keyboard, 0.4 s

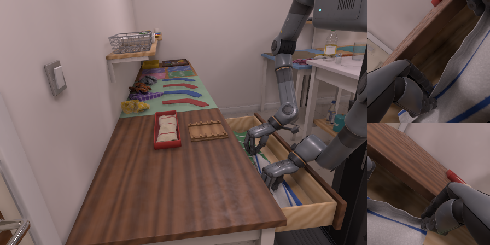R 253 555 884, -27 96 -3, -96 -27 -8, 0, tips 17 36 125, 24 50 125, 6 54 126, -13 48 121. L 271 619 717, -21 97 -11, 97 22 8, 6, tips 17 -33 124, 24 -55 125, 6 -55 125, -13 -52 121. Base. Camera 1325, -3 41 91, 100 8 0

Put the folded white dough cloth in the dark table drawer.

L> a1 x6 thumb 0 -6 0 index 0 6 -1 middle 0 6 0 ring 0 2 1
